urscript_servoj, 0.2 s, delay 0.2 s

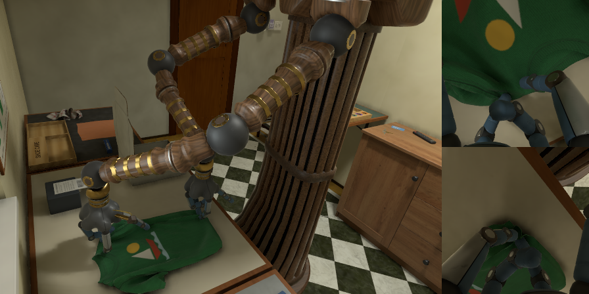R joints 2 68 -126 95 60 -59 11, 413 119 779, 0 1 -100, -14 99 1, 1, tips 0 -7 177, 146 0 157, -1 13 179, 26 0 113. L joints 24 60 -99 52 70 -65 -47, 774 171 778, 0 -1 -100, -13 99 -1, 30, tips 0 24 176, 146 0 157, 0 -26 178, 26 0 113. Torso joints 503. Base. Camera 759 968 1568, -38 -80 -47, -92 38 9
servoj([0.0358, 1.1892, -2.2030, 1.6650, 1.0512, -1.0267, 0.1938]) # right
rq_move(254) # right
set_thumb([0.000, -0.007, 0.177]) # right
set_index([0.146, 0.000, 0.157]) # right
set_middle([-0.001, 0.013, 0.179]) # right
set_ring([0.026, 0.000, 0.113]) # right
servoj([0.4119, 1.0395, -1.7288, 0.9118, 1.2207, -1.1296, -0.8176]) # left
rq_move(216) # left
set_thumb([0.000, 0.024, 0.176]) # left
set_index([0.146, 0.000, 0.157]) # left
set_middle([0.000, -0.026, 0.178]) # left
set_ring([0.026, 0.000, 0.113]) # left
set_torso([0.503])
set_base([0.000, 0.000, 0.0000])

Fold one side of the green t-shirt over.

servoj([0.0328, 1.1866, -2.2058, 1.6576, 1.0539, -1.0285, 0.1907]) # right
rq_move(255) # right
set_thumb([0.000, -0.001, 0.173]) # right
set_index([0.145, 0.000, 0.158]) # right
set_middle([0.000, 0.003, 0.174]) # right
set_ring([0.025, 0.000, 0.113]) # right
servoj([0.4045, 1.0368, -1.7304, 0.8994, 1.2198, -1.1292, -0.8193]) # left
rq_move(235) # left
set_thumb([0.000, 0.014, 0.179]) # left
set_index([0.145, 0.000, 0.157]) # left
set_middle([0.000, -0.017, 0.178]) # left
set_ring([0.025, 0.000, 0.113]) # left
set_base([0.000, 0.000, 0.0002])
